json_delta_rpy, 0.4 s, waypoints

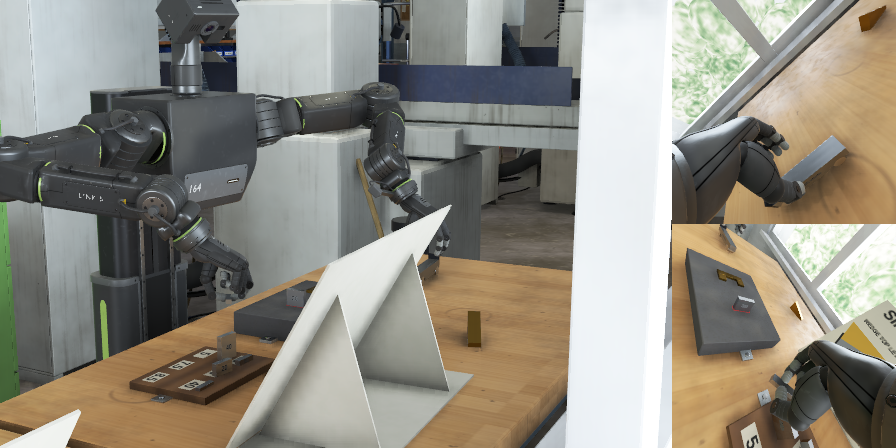R 452 -342 88, 2 1 -100, 75 66 2, 1, tips 15 29 90, 15 47 91, 6 38 53, -8 34 48, -18 34 43. L 476 260 67, 0 0 -100, -98 -20 0, 44, tips 12 -11 104, 18 -67 106, 3 -68 105, -10 -68 102, -23 -69 92. Base. Camera 1479 -1513 525, -56 81 -19, 82 57 -1

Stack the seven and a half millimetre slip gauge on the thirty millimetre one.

{"right": {"position": {"x": 0.9, "y": 66.5, "z": 12.9}, "rotation": {"roll": 0.5, "pitch": -0.6, "yaw": 21.2}, "grip": 0.00, "thumb": {"thumb_x": 0.8, "thumb_y": 5.0, "thumb_z": -2.0}, "index": {"index_x": 0.5, "index_y": -4.7, "index_z": -2.4}, "middle": {"middle_x": 0.0, "middle_y": 0.1, "middle_z": -0.1}, "ring": {"ring_x": -1.0, "ring_y": 1.0, "ring_z": -1.0}, "little": {"little_x": 0.0, "little_y": 1.0, "little_z": -1.0}}, "left": {"thumb": {"thumb_x": 0.0, "thumb_y": 0.7, "thumb_z": 0.0}, "index": {"index_x": 0.0, "index_y": -0.4, "index_z": 0.0}, "middle": {"middle_x": 0.0, "middle_y": -0.1, "middle_z": -0.1}, "ring": {"ring_x": 0.0, "ring_y": 0.1, "ring_z": 0.0}}}
